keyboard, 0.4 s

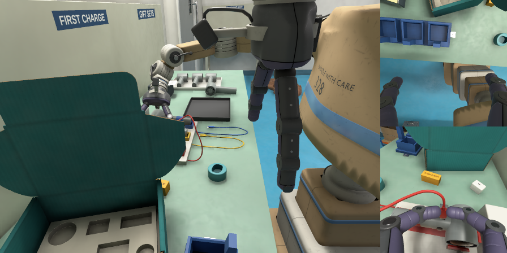R -136 319 603, -10 52 -85, -99 -11 5, 6, tips 0 -12 130, 0 11 130. L 88 146 239, 0 100 0, 4 0 100, 126, tips 0 75 146, 0 -74 147. Base. Camera 419, -2 47 88, 100 5 0

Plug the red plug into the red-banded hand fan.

R> a4 f8 k6 e5 l4 x6 thumb 0 -7 7 index 0 10 11
